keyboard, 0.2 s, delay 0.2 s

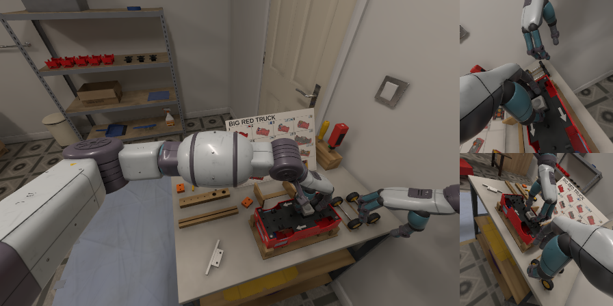R 436 505 270, 0 100 0, -74 0 67, 56, tips 22 20 153, 33 96 155, 9 96 154. L 258 529 344, 3 100 0, -96 3 -28, 43, tips 21 -26 153, 34 -90 155, 9 -90 155. Base. Camera 663, 0 66 76, 100 0 0

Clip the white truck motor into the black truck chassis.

R> x1 L> r7 x1
